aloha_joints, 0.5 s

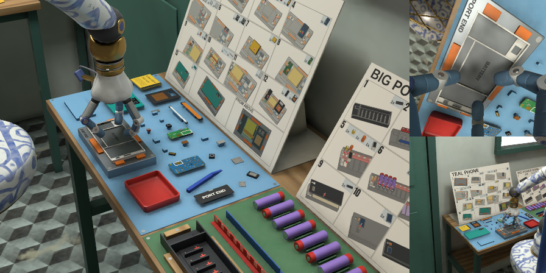R joints -115 -39 -109 129 -51 49 42, 400 -35 49, 0 0 -100, 100 -3 0, 49, tips 0 -34 137, 27 16 134, -28 16 134. Torso joints 480. Base. Camera 40 -1073 717, 42 74 -53, 87 -49 0
[-2.011, -0.676, -1.896, 2.260, -0.895, 0.862, 0.740, 0.35, 0.000, -0.034, 0.137, 0.027, 0.016, 0.134, -0.028, 0.016, 0.134, 0.480, 0.000, 0.000, 0.000]

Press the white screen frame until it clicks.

[-2.028, -0.686, -1.930, 2.279, -0.928, 0.833, 0.764, 0.30, 0.000, -0.030, 0.133, 0.025, 0.014, 0.132, -0.025, 0.014, 0.132, 0.480, 0.000, 0.000, 0.000]
